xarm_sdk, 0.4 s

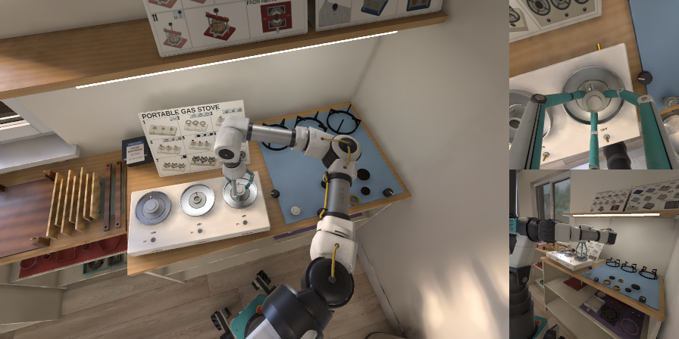R 482 -255 890, -9 -1 -100, -96 -26 9, 42, tips 0 -27 199, 23 14 199, -24 14 199. Base. Head -39 60. Camera 135 -51 1764, 38 -31 -87, -63 -77 0
arm.set_servo_cartesian([481.8, -255.5, 889.9, 175.0, 0.6, -75.2])
arm.set_gripper_position(204)
arm.move_thumb(0.0, -27.2, 198.9)
arm.move_index(23.3, 13.6, 199.4)
arm.move_middle(-24.2, 14.2, 199.5)
base.move(0.0, 0.0, 0.0)
head.move(-39.4, 60.2)

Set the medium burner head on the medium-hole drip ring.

arm.set_servo_cartesian([481.8, -256.1, 888.3, 175.1, 0.6, -75.2])
arm.set_gripper_position(238)
arm.move_thumb(0.0, -30.4, 199.0)
arm.move_index(26.2, 15.3, 199.3)
arm.move_middle(-26.4, 15.7, 199.5)
